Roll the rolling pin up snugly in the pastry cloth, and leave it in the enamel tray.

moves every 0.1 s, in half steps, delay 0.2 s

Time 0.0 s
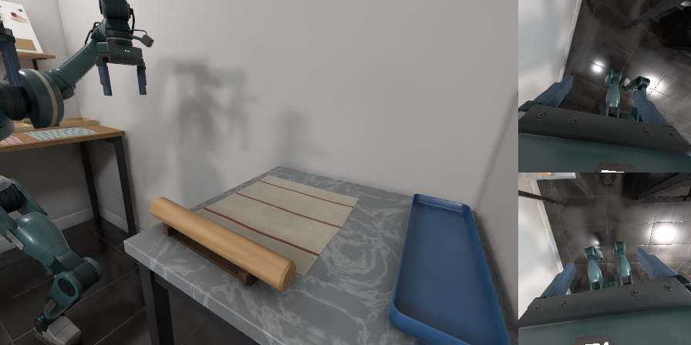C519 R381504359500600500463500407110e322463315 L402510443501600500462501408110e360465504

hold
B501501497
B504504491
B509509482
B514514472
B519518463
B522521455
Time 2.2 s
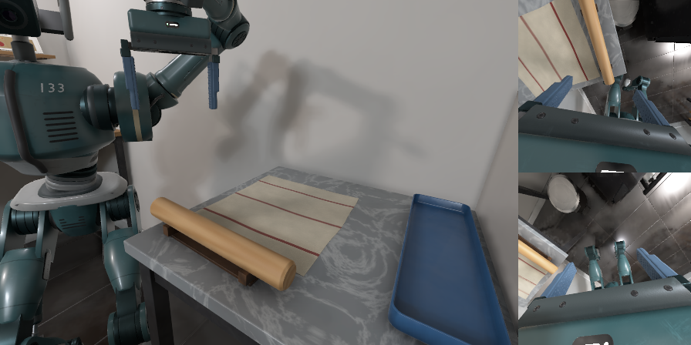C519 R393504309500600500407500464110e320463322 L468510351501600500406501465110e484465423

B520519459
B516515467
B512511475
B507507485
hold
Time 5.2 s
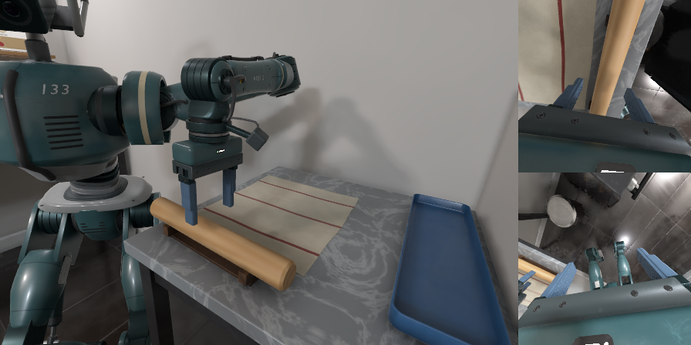C519 R390504299500600500402500479110e320463323 L481554348500600500440499420075e513495416

hold
L500514500
L499532498502502499497
L498548497
L498554497
L499544498
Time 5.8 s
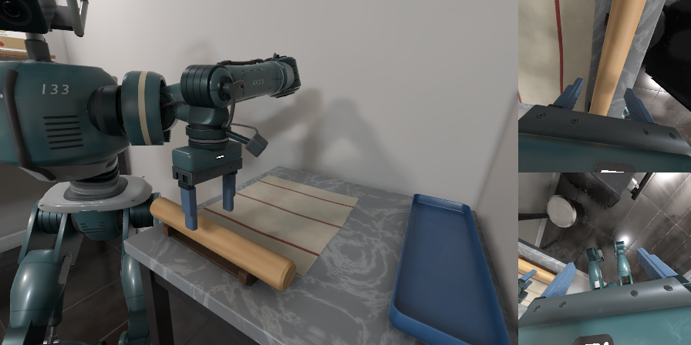C519 R390504299500600500402500479110e320463323 L481560348500600501439501421072e514496414

L499528498
L500514500
L500506500500500500497
hold
L500498500500500500460
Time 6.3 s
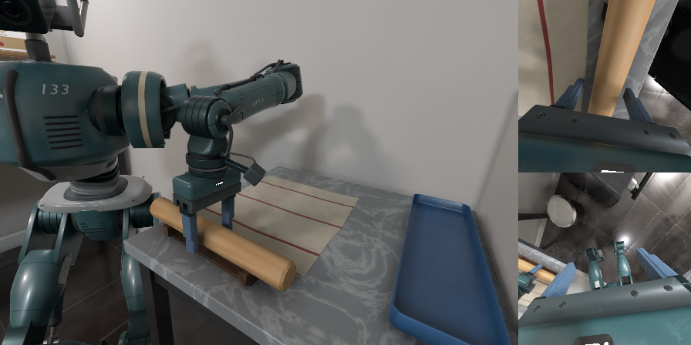C519 R390504299500600500402500479110e320463323 L481567347500600500439500421071e515499413

L500498500500500500460
L500500500500500500460
L500500500500500500460
L500500500500500500460
L500500500500500500490
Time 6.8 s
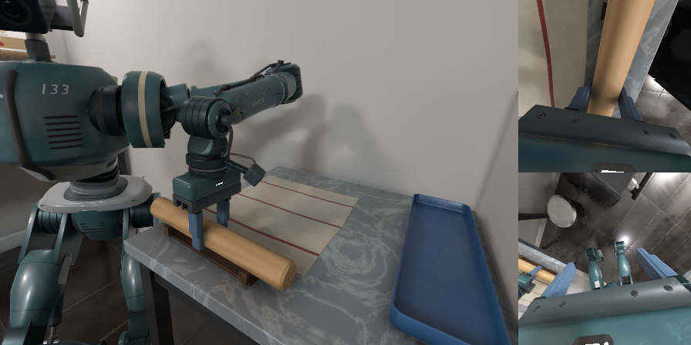C519 R390504299500600500402500479110e320463323 L480567347500600500439500421045e515499413

L500500500500500500490
L500500500500500500490
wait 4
L500492500
L501480502
L507468507
L516464518e488474536
L533468536500498500500e470446557
L546478553499496498500e453430575
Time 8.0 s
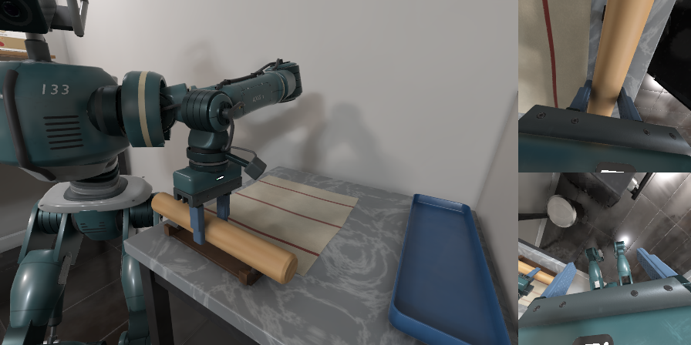C519 R390504299500600500402500479110e320463323 L482562349500600500439500421044e513496417

L557488566499492498500
L563496571500492500500
L560506571500494500500
L553516563
L543526551502498499500
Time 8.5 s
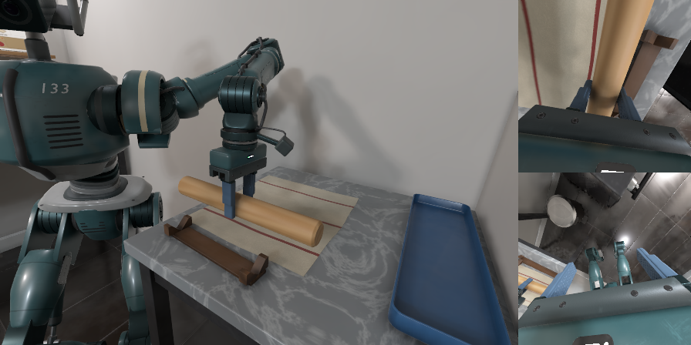C519 R390504299500600500402500479110e320463323 L496559365499600500443499418044e499481438

L535530539502498499500
L525524527
L514516517
L508508509
hold
